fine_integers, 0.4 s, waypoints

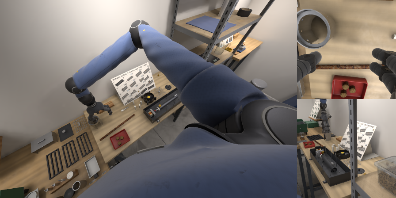R 595 171 983, -1 0 -100, 23 -97 0, 96, tips 0 -60 176, 15 59 178, -15 59 178. Base. Head -24 55. Camera 125 -32 1728, 52 -23 -82, -41 -91 0
59476,17087,98275,31193,3604,-238,9613,0,-6001,17638,1517,5862,17791,-1517,5860,17788,0,0,0,-4173,9567

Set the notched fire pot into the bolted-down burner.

61962,26237,98446,31181,3558,-21,9623,0,-6027,17636,1517,5902,17790,-1517,5899,17787,2,-3,-3,-4180,9563
